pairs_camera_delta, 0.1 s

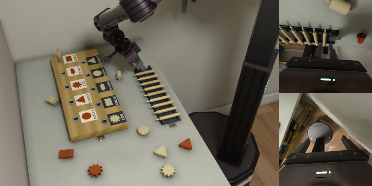R 232 -415 1598, 0 72 69, 48 -61 64, 110. L 8 -121 1466, 52 48 71, -32 -66 68, 22. Base. Camera 1788, 0 -72 -69

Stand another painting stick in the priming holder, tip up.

R: position x=+0 y=+0 z=+0 rotation rx=+0.0 ry=-0.1 rz=+0.1 | L: position x=+11 y=+6 z=+2 rotation rx=+0.3 ry=+0.7 rz=-1.0 | base forward=+0 left=+0 turn_left=+0.0
